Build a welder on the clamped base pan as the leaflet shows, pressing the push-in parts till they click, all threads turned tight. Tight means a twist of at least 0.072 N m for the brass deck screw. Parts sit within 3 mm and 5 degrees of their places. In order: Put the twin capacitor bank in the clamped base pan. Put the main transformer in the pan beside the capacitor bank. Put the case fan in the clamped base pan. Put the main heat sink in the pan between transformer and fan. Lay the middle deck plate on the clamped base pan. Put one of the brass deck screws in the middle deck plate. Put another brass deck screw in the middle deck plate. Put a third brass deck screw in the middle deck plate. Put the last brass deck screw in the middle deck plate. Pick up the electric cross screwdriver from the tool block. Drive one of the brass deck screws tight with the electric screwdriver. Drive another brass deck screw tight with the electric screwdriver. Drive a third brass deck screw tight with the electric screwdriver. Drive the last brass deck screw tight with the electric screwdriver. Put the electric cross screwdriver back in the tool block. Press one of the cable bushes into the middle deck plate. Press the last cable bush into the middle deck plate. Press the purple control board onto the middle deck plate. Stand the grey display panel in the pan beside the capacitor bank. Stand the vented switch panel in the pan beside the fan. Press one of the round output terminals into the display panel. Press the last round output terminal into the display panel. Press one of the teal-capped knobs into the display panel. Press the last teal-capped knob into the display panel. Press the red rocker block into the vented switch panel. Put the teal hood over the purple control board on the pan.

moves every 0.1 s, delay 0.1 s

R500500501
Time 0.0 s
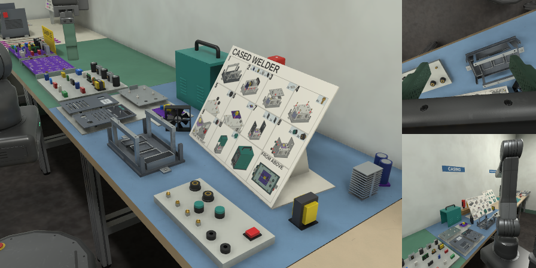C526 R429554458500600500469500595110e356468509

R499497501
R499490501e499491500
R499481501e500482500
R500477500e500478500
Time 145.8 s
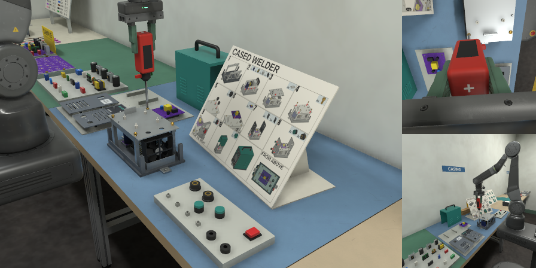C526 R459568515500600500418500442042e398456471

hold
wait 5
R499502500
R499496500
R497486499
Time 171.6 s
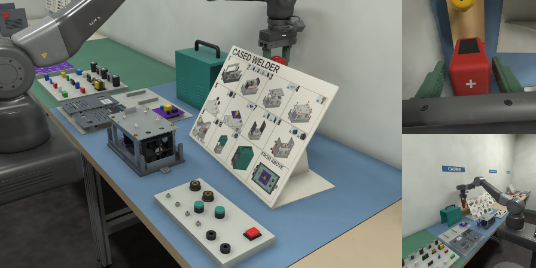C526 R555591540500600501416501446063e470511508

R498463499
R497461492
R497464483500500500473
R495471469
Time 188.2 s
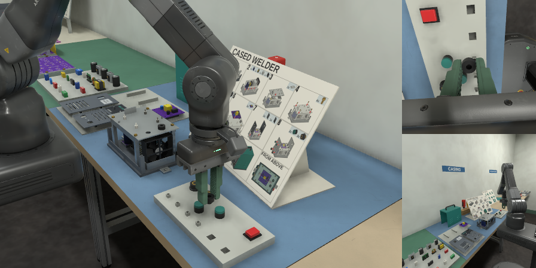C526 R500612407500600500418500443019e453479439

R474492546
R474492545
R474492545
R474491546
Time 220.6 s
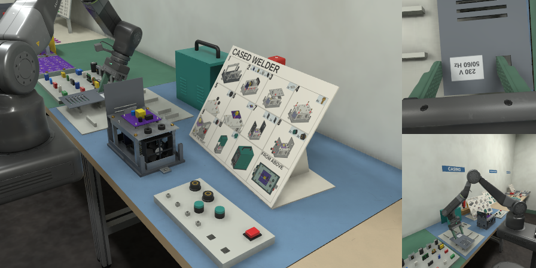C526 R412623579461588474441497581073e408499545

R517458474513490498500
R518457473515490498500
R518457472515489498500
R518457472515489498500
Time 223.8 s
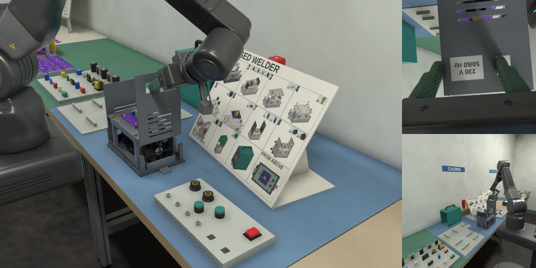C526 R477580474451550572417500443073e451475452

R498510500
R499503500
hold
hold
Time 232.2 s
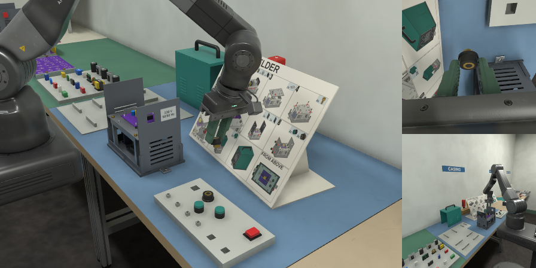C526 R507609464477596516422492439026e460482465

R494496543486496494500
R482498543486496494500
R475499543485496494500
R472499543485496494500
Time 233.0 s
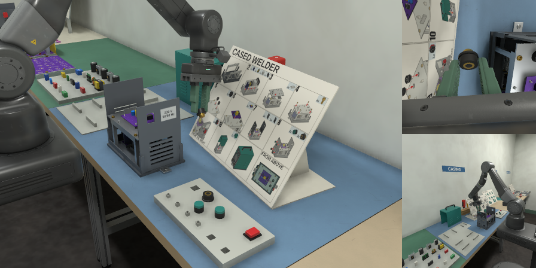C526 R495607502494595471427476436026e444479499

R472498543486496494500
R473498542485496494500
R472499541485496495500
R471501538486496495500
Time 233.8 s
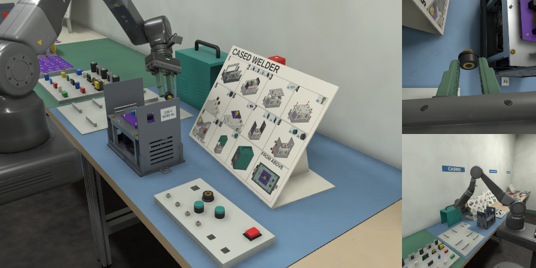C526 R470609533514573433429460442026e425492533

R456527493486497495500
R457527493486497495500
R462524492487497495500
R469521489489497496500
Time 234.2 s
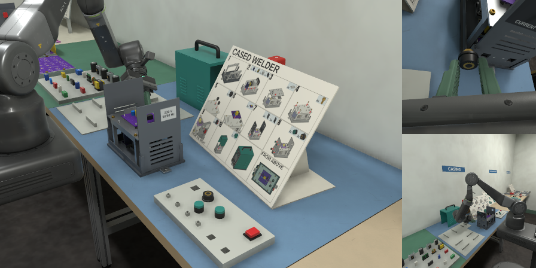C526 R451621532523555420429454447026e413506548

R484514485492498498500
R497508482496499499500
R505503484
R506500488500500500500
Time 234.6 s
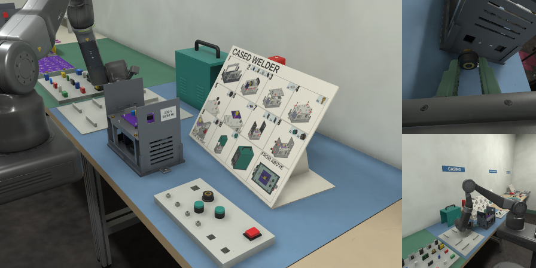C526 R443628527528543414428450451026e407515555

hold
R501499498
hold
hold
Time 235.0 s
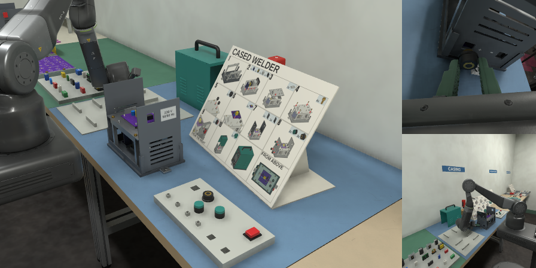C526 R445628524528543414428450451026e409515554

hold
hold
R501500498
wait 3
R500499497
R501499495
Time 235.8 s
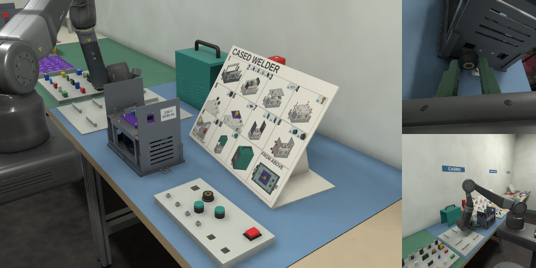C526 R445628524528543414428450451026e409515554

R503499493
R504499492499500500500
R505499491
R505500490
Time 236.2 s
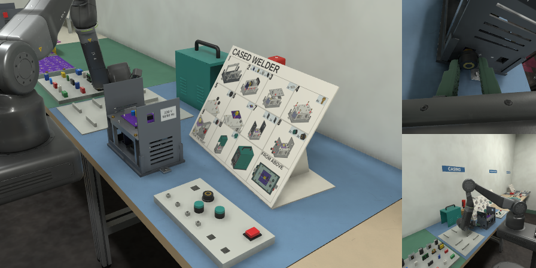C526 R446628521528543414428450451026e411515554

R506499490
R506499489500500499500
R507499487
R508499487
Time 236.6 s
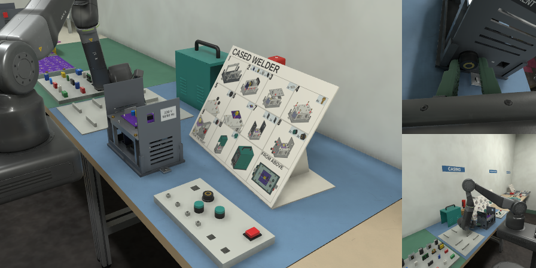C526 R447628520528543414428450451026e412514553

R508499487
hold
hold
R503499493499499500500
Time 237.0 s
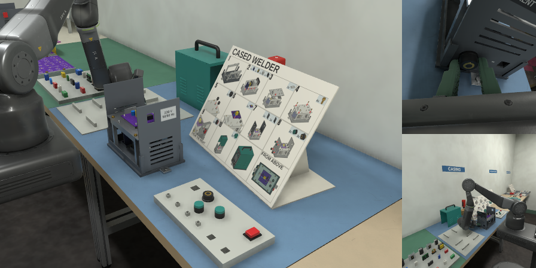C526 R447628520528544415428451451026e413514553

R500500498499499500510
R499500499499500499508
hold
hold
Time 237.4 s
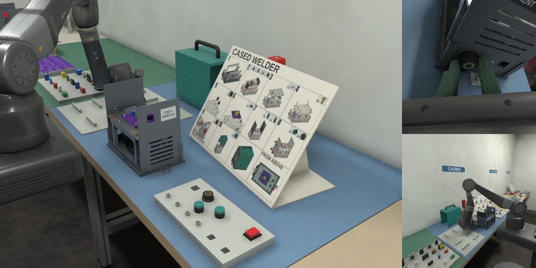C526 R447628520527544414428450452027e412514553

R501500498500499500500
R499498502
R497494508
R495486514500502501500
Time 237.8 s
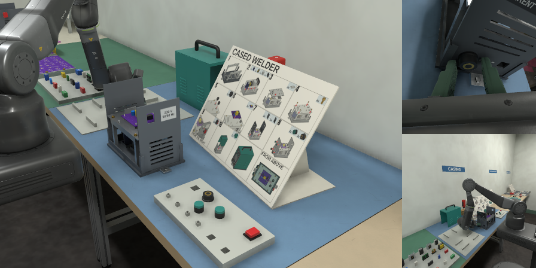C526 R447628520528544415428450451034e412514553

R493477515501503504504
R493466511502506507500
R494457506503509510500
R495451502503511512500
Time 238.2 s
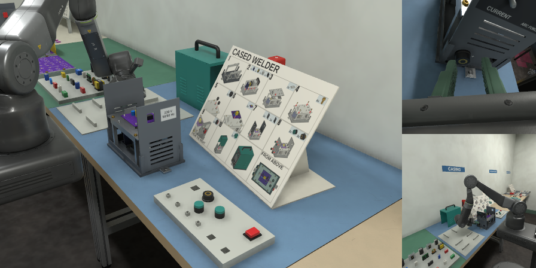C526 R444618526522546414429447454038e410506549

R495448500504511513500
R495447499505511513500
R496447499505511513500
R497449498506511512500
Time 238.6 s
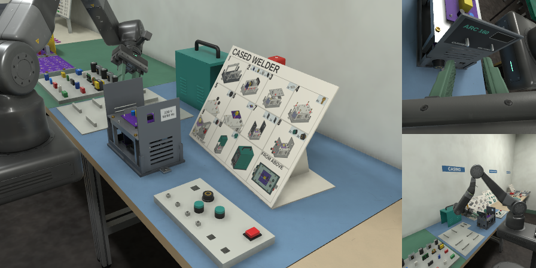C526 R442596527498554416433437461038e413489534

R499453495507510512500
R505464486508510511500
R511476476509510511500
R518489465510509510500
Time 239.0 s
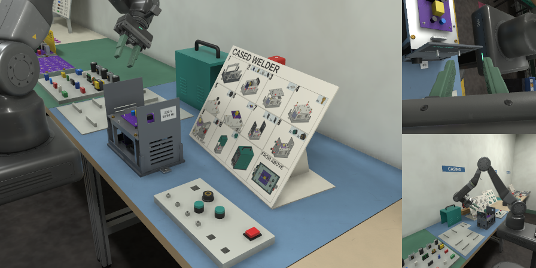C526 R442577525476561424439430463038e415476518

R522497458511509509500
R524500456511509508500
R525500456512508507500
R525500456512507506500
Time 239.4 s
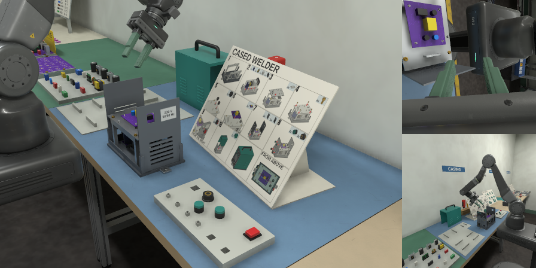C526 R451574508457567440444428460038e423471504

R525500456513507505500
R525501457513507504500
R525501457513507503500
R526500457513507502500
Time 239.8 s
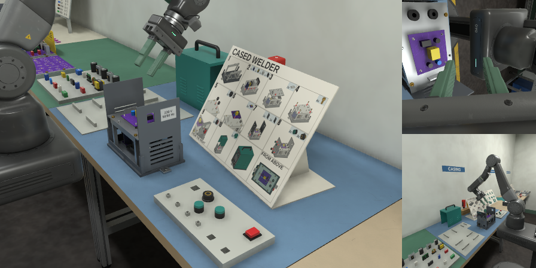C526 R462575490445573459444432452038e431468490

R526500457514507501500
R526500458514506500500
R526501458513506499500
R526505460513506498500
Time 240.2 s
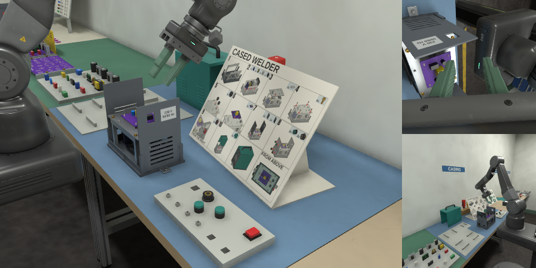C526 R474575471440578482440442445038e438469476

R525511462513505497500
R522521466513505496500
R520530469513505495500
R519536472512505493500
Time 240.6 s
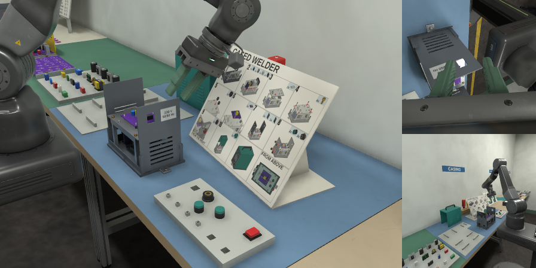C526 R485580454443582503433456440038e448473464

R519539473512505492500
R519539473511505492500
R520539473511505491500
R519540473510505490500
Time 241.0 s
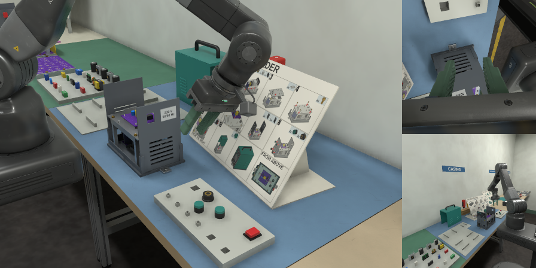C526 R494597442453585523425474439038e459482452

R519539473509504489500
R515537478507504490500
R510534485506503492500
R504525494504502495500
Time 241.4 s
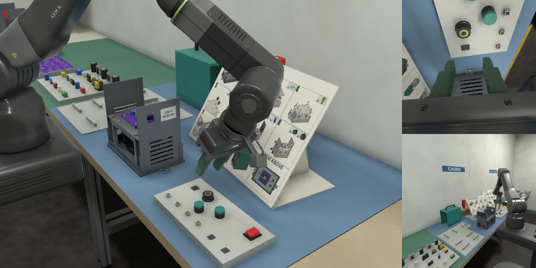C526 R502614430467587537419494442038e467493439

R500516500
R498507502
hold
R499499500
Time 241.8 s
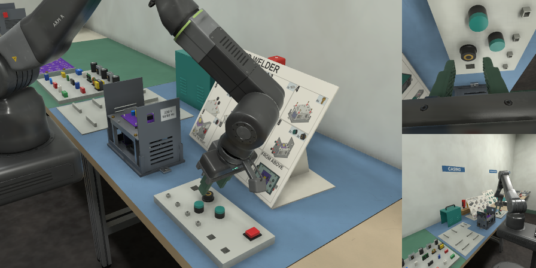C526 R503622429471587541418500443038e471498435

hold
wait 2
R498499501
R498499502
hold
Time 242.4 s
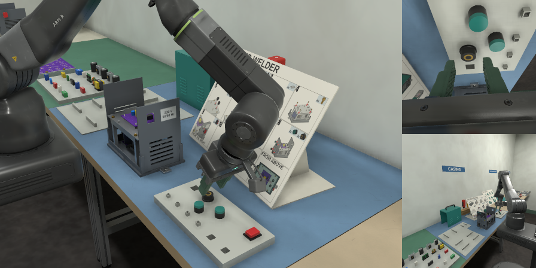C526 R503622429471587541418500443038e471498435

hold
hold
R497503502
R496507504
R495510506
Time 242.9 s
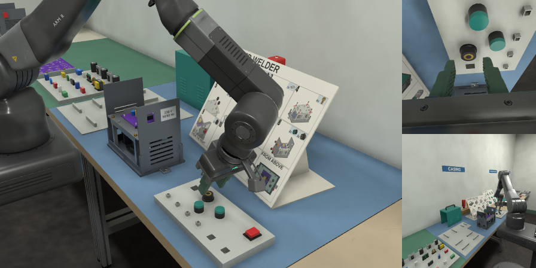C526 R503623430471587541418500443038e471498436

R495512507
R495510506
R496507504500500499462
hold
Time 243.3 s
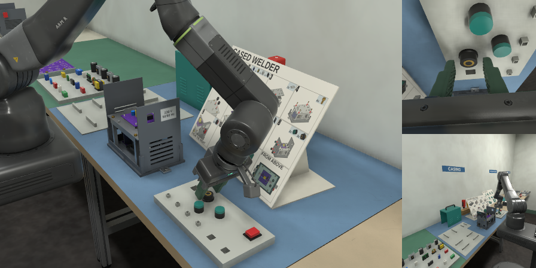C526 R501628432471587541418499443038e473500436

hold
hold
hold
hold
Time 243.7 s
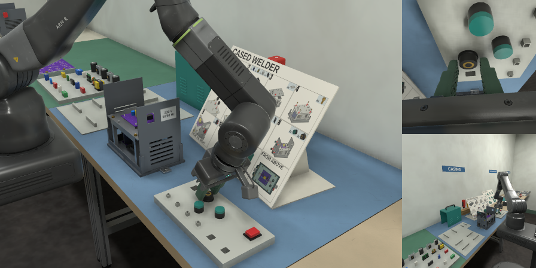C526 R501629433472587541418500443026e473500437

hold
R499493500
R499486500
R499475501
R499467503
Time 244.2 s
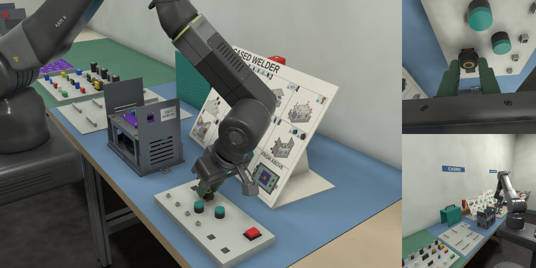C526 R501626432472587541418500443025e471498437

R499462511497500498500
R500462522493500495500
R501463537488500492500
R503465547484500489500
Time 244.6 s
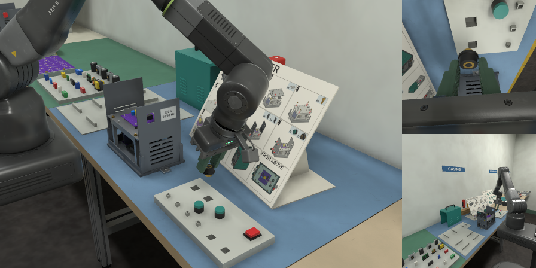C526 R501611437475590536418500443025e462486443

R504465553483500488500
R503465554483500487500
R502465553482500487500
R500467552482500487500
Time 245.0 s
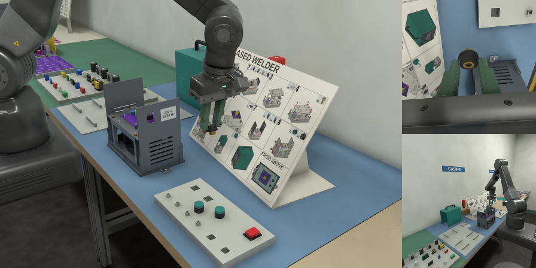C526 R503596459491599512418500443025e445471464

R490473549482500487500
R476480543482500487500
R461487537483501487500
R450494533483501487500
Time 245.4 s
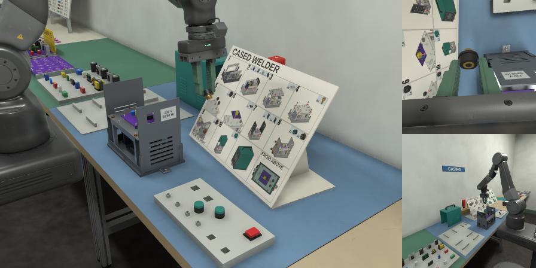C526 R499584480510598484418499443025e427464477

R444497530482500487500
R443497530482500487500
R444497530482501487500
R444498530482501488500
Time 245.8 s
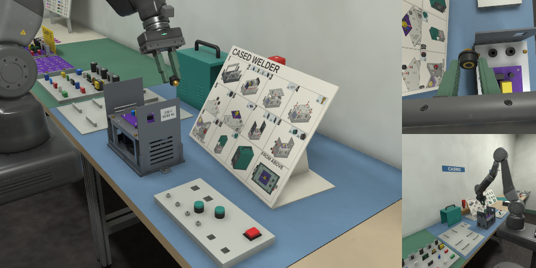C526 R476582495529586459418500443025e412461486

R443497530482501488500
R443496530482501488500
R442496531483501489500
R443499531485502491500
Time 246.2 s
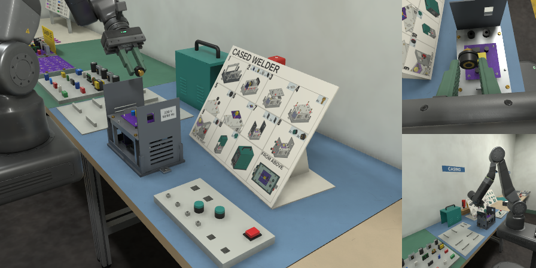C526 R452580508544565438418501442025e401465504

R450509527490502494500
R460522522494502497500
R475540513
R488555506
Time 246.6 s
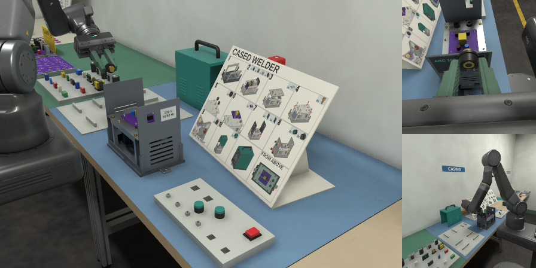C526 R431584521550549429418501443025e388474522

R497565501
R500567499
R502563496501500500500
R504554493
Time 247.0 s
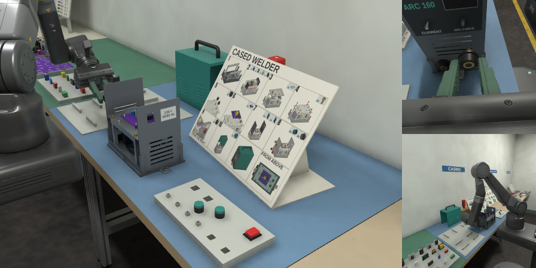C526 R428610523549549428417500444025e386494543

R507537488
R510520484
R510508485
R508501489
